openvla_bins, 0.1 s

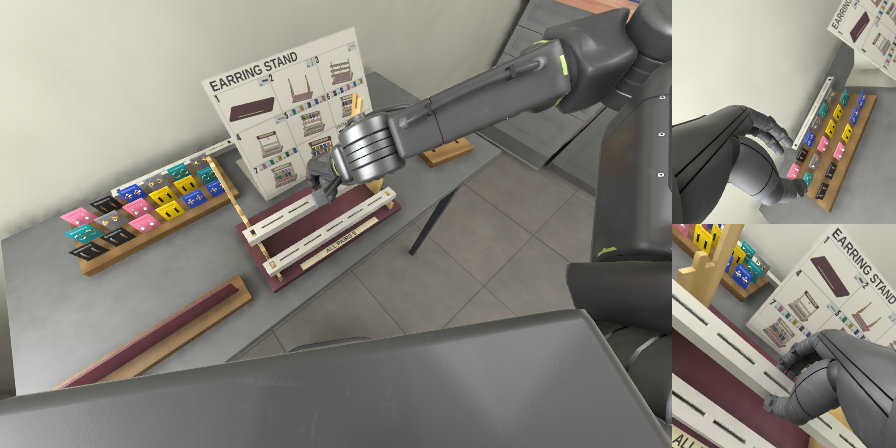R -25 -61 492, 0 52 86, -60 -69 41, 21, tips 13 22 104, 20 56 105, 5 56 105, -8 33 49, -17 32 45. L -439 -50 265, 0 51 86, 14 85 -51, 36, tips 13 -15 104, 20 -63 105, 5 -64 105, -9 -34 55, -18 -33 50. Base. Camera 1298, 0 -51 -86

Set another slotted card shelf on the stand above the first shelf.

127 128 129 129 127 128 22 128 128 128 128 128 128 128 128 128 128 128 128 128 128 128 128 128 128 128 128 128 114 128 128 128 128 128 128 128 128 128 128 128 128 128 128 128 128 128 128
